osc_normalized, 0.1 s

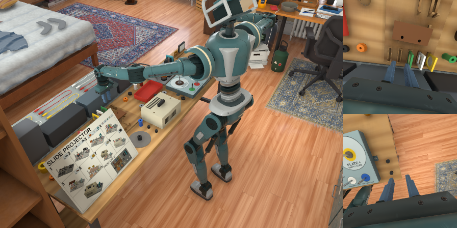R 390 -473 152, 1 0 -100, 26 -96 0, 31. L 472 549 106, 0 0 -100, -16 99 0, 24. Base. Camera -797 1195 1201, 55 -51 -67, -69 -73 -1

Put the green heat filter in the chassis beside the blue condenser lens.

[0.000, 0.000, 0.000, 0.000, 0.000, 0.000, 0.44, -0.014, 0.059, -0.028, -0.001, 0.002, 0.043, 0.57, 0.000, 0.000, 0.000]
